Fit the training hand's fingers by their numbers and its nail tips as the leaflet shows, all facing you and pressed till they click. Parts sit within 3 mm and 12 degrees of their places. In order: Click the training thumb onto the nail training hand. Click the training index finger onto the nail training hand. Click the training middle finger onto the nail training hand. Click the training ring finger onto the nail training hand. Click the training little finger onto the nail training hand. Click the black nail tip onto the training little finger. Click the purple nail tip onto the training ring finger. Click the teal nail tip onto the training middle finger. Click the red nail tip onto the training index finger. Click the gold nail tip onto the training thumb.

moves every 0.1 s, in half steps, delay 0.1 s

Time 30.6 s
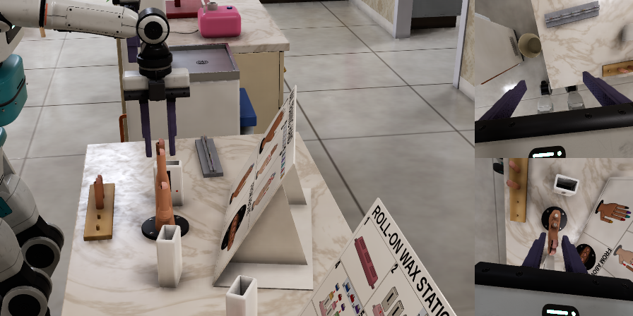C525 R460651591500600500599500513036e385573584 L433635704500600500508500400128e400575771

R460454523
R440488532
R428520538
R425540542e451516461
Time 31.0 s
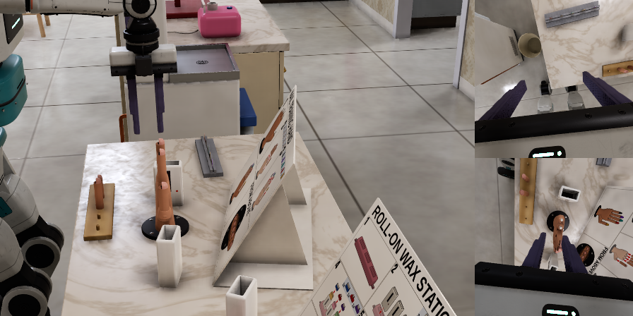C525 R450644596501600500599499513036e375570579 L433635704500600500508500400128e400575771

R428548543
R429552540
R432556538
R435562536
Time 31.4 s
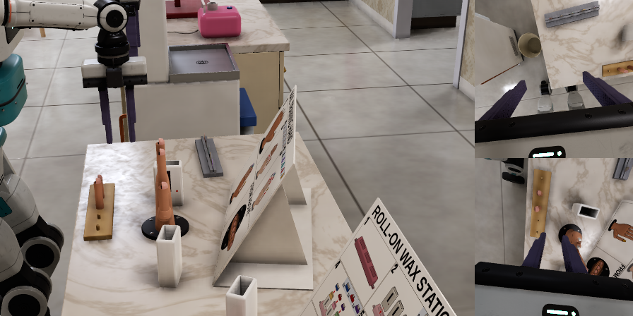C525 R434655605501600499599499513036e367575572 L433635704500600500508500400128e400575771

R441566533
R453562526
R467556519
R481544511
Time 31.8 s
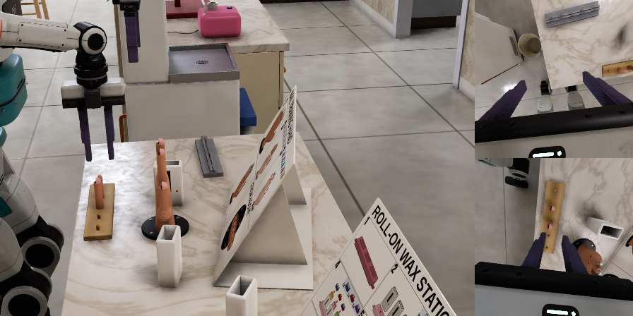C525 R422669612500600500599500513036e365580569 L433635704500600500508500400128e400575771

R491530505
R497516502
hold
hold
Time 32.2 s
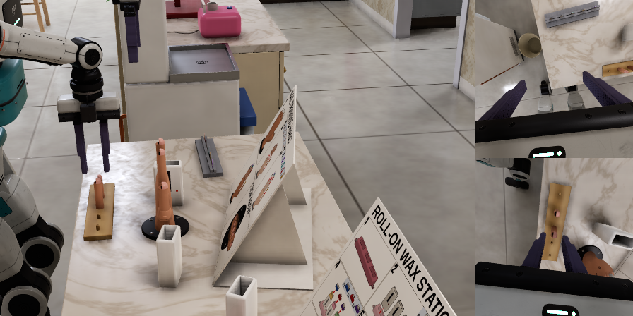C525 R421675613500600500599500513036e365581569 L433635704500600500508500400128e400575771

hold
R502514499
R502530499
R502546499
R500556500
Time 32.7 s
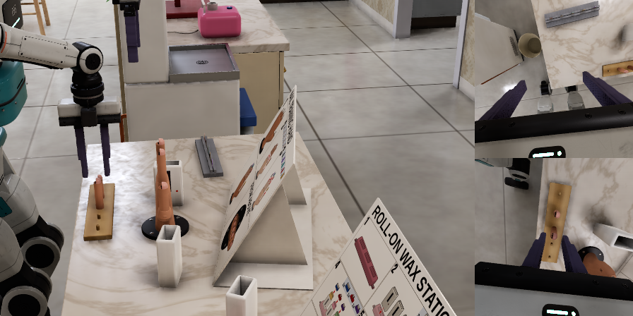C525 R421679613500600500599500513036e368582569 L433635704500600500508500400128e400575771

R500552500
R500540500
R500526500
R500516500
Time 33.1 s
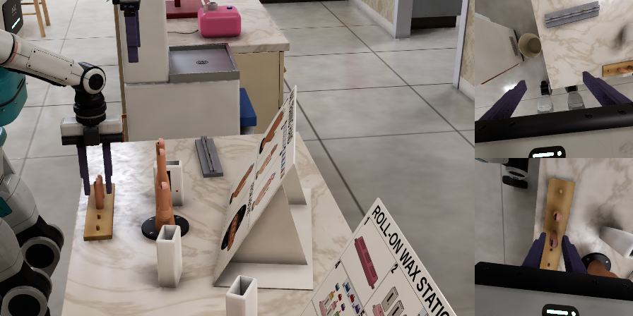C525 R421689613500600500599500513036e372583571 L433635704500600500508500400128e400575771

hold
hold
R500500500500500500464
hold
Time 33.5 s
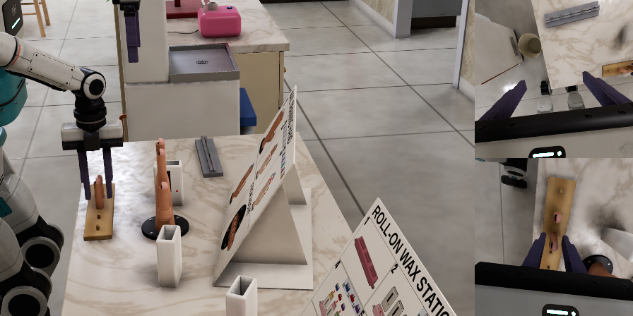C525 R421691613500600500599500513036e373584571 L433635704500600500508500400128e400575771

hold
hold
hold
hold
hold
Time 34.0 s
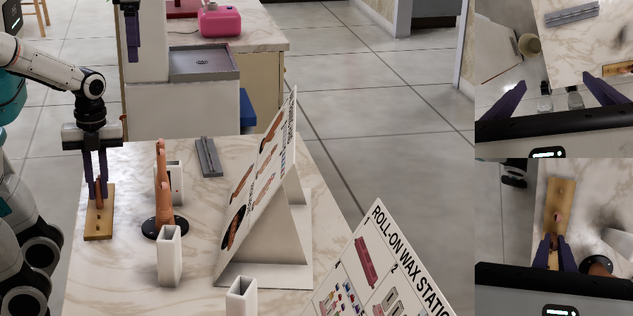C525 R421691613500600500599500513016e373584571 L433635704500600500508500400128e400575771

hold
R500488500
R500472500
R503452498e476498490
R507434496
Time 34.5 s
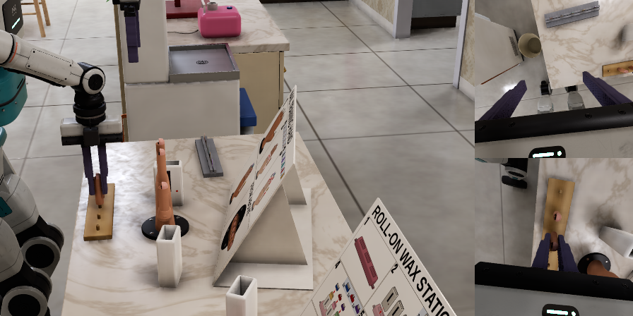C525 R421685612500600500599500513016e369583569 L433635704500600500508500400128e400575771

R520418491
R533408486
R547408481
R555414476
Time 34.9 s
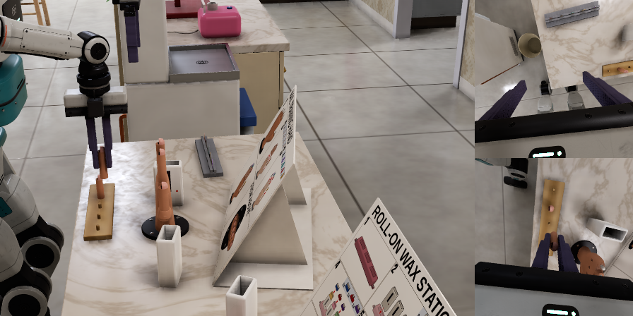C525 R426668610500600500599500513016e366580570 L433635704500600500508500400128e400575771

R560420473
R565424473
R570428470
R574432468
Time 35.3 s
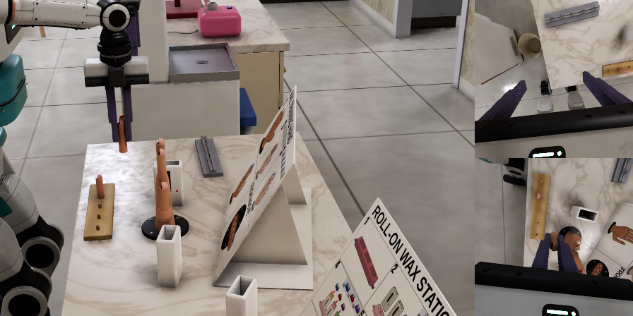C525 R442648603500600500599500513016e373571577 L433635704500600500508500400128e400575771

R577438466
R578452468
R560502476
R535552485
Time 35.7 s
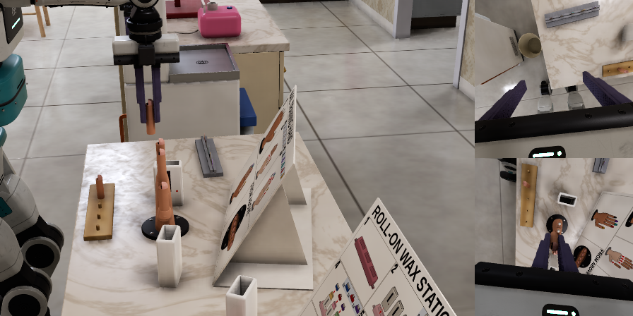C525 R457640597499600500599501513016e384569586 L433635705500600500508500400128e400575771

R515572489
R503566496
R500548500
R500530500
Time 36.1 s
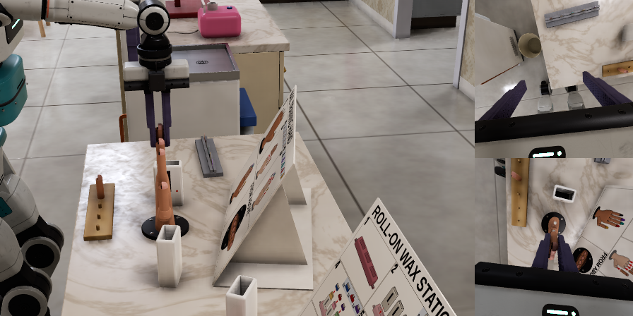C525 R459654596500600500599500513016e386573585 L433635704500600500508500400128e400575771

R499514498
hold
hold
hold
R501504502
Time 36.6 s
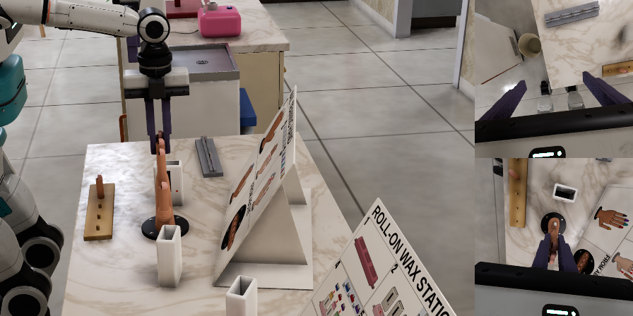C525 R459656596500600500599500513016e386574584 L433635704500600500508500400128e400575771

R501510502
R500512500
R500512500
hold
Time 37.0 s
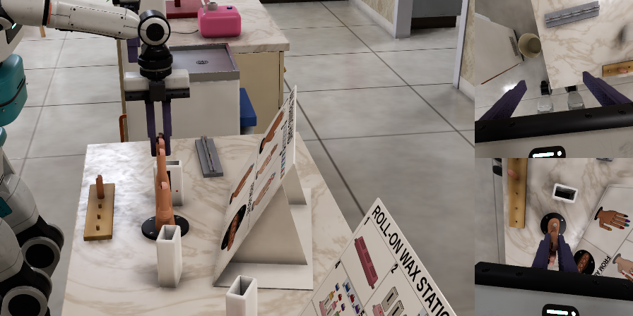C525 R459657596500600500599500513016e387574584 L433635704500600500508500400128e400575771

hold
R500500500
hold
hold
R500508500
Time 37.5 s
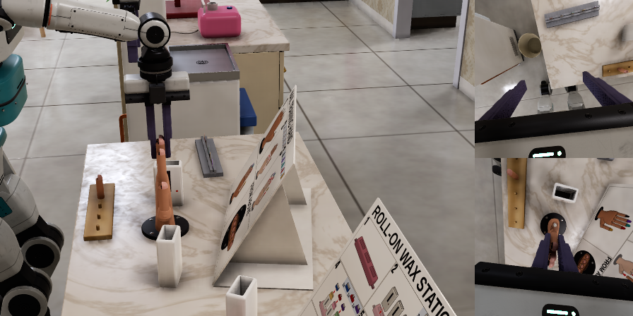C525 R459658596500600500599500513016e387575584 L433635704500600500508500400128e400575771

R500516500
R500516500
R500514500
R500520500
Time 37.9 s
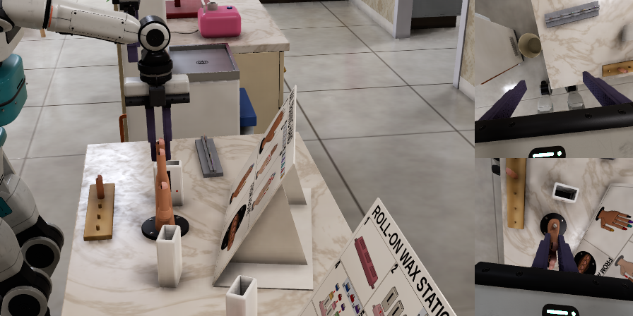C525 R459660596500600500599500513016e387575584 L433634705500600500508500400128e400575771

R500524500
R500524500
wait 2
R500514500
R500506500e497506495
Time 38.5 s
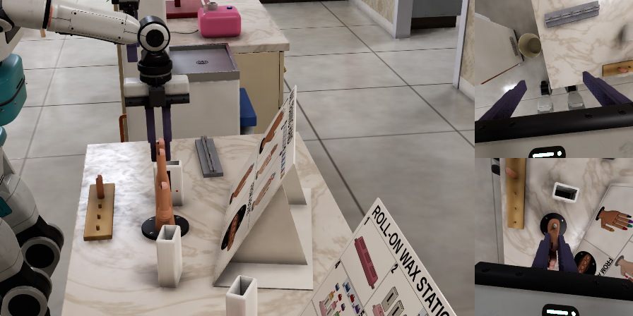C525 R459660596500600500599500513016e388575584 L433635705500600500508500400128e400575771

R500500500
R500496500
hold
hold
